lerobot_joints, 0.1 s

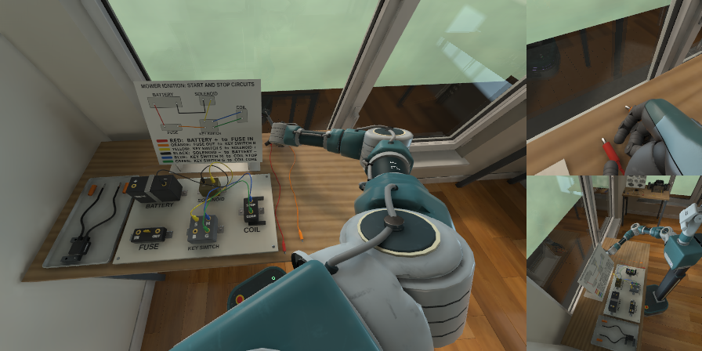R joints 51 56 -76 84 30 -57 136, 619 -354 13, 45 29 -85, 25 -95 -19, 11, tips 17 28 107, 17 65 108, 6 44 74, -10 40 66, -22 39 60. Torso joints 758. Base. Head -29 57. Camera 115 -38 646, 47 -26 -84, -48 -88 0
{"j1.pos": 50.6, "j2.pos": 56.2, "j3.pos": -75.6, "j4.pos": 84.2, "j5.pos": 29.6, "j6.pos": -57.2, "j7.pos": 135.8, "grip.pos": 12, "thumb_x.pos": 16.9, "thumb_y.pos": 28.3, "thumb_z.pos": 107.0, "index_x.pos": 17.5, "index_y.pos": 65.3, "index_z.pos": 108.1, "middle_x.pos": 6.4, "middle_y.pos": 43.7, "middle_z.pos": 74.3, "ring_x.pos": -9.7, "ring_y.pos": 40.5, "ring_z.pos": 65.9, "little_x.pos": -21.5, "little_y.pos": 38.8, "little_z.pos": 59.6, "t1.pos": 758.3, "forward.pos": 0.0, "left.pos": 0.0, "turn_left.pos": 0.0, "pan.pos": -28.6, "tilt.pos": 57.4}

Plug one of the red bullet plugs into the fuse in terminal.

{"j1.pos": 49.7, "j2.pos": 55.2, "j3.pos": -75.5, "j4.pos": 82.8, "j5.pos": 28.7, "j6.pos": -56.5, "j7.pos": 136.4, "grip.pos": 12, "thumb_x.pos": 17.0, "thumb_y.pos": 28.3, "thumb_z.pos": 107.0, "index_x.pos": 17.1, "index_y.pos": 65.3, "index_z.pos": 107.9, "middle_x.pos": 6.4, "middle_y.pos": 43.7, "middle_z.pos": 74.4, "ring_x.pos": -9.8, "ring_y.pos": 40.0, "ring_z.pos": 66.3, "little_x.pos": -21.5, "little_y.pos": 38.6, "little_z.pos": 59.8, "t1.pos": 758.3, "forward.pos": 0.0, "left.pos": 0.0, "turn_left.pos": 0.0, "pan.pos": -28.5, "tilt.pos": 57.3}
